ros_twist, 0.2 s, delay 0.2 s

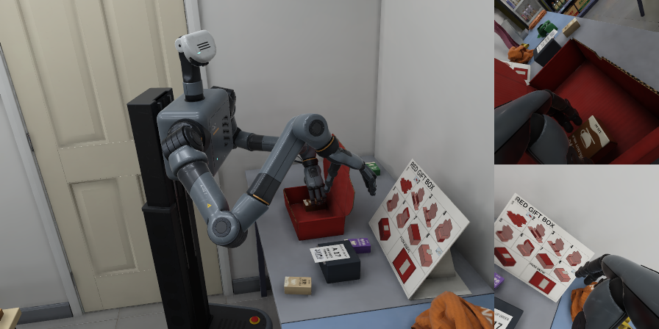R 562 -217 1146, 0 0 -100, 98 22 0, 96, tips 17 -13 122, 29 106 123, 6 107 125, -18 107 121. L 407 250 828, 6 14 -99, -36 93 11, 49, tips 17 -14 124, 26 -79 125, 6 -79 125, -15 -79 121. Base. Camera 601 -1352 1770, -25 87 -43, 97 24 -8

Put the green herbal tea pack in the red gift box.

right_twist: {linear: {x: 0.000, y: 0.000, z: 0.000}, angular: {x: 0.00, y: 0.00, z: 0.00}}
right_gripper: {position: 0.096}
right_thumb: {thumb_x: 0.000, thumb_y: 0.000, thumb_z: 0.000}
right_index: {index_x: 0.000, index_y: 0.000, index_z: 0.000}
right_middle: {middle_x: 0.000, middle_y: 0.000, middle_z: 0.000}
right_ring: {ring_x: 0.000, ring_y: 0.000, ring_z: 0.000}
left_twist: {linear: {x: -0.075, y: 0.105, z: 0.122}, angular: {x: -0.12, y: -0.02, z: 0.30}}
left_gripper: {position: 0.065}
left_thumb: {thumb_x: 0.000, thumb_y: 0.014, thumb_z: 0.000}
left_index: {index_x: 0.002, index_y: -0.024, index_z: 0.000}
left_middle: {middle_x: 0.000, middle_y: -0.027, middle_z: 0.000}
left_ring: {ring_x: -0.002, ring_y: -0.026, ring_z: 0.000}
cmd_vel: {linear: {x: 0.000, y: 0.000}, angular: {z: 0.00}}
